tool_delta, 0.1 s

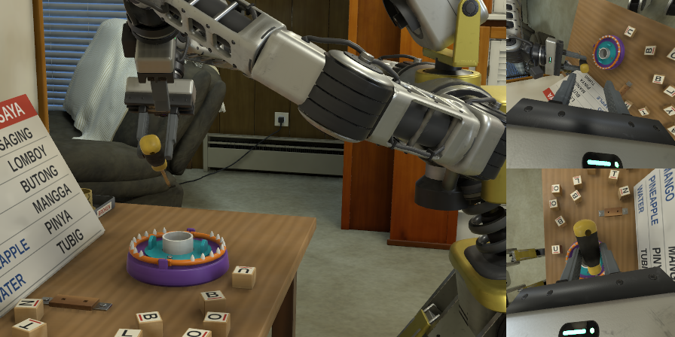R -158 312 1327, -6 85 -53, -100 -2 7, 33. L -125 181 1173, 0 74 67, 1 67 -74, 52. Base. Camera 522, 0 25 97, 100 -1 0

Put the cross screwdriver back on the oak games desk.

R480519515494483504490 L500500500500500500500 B500500500
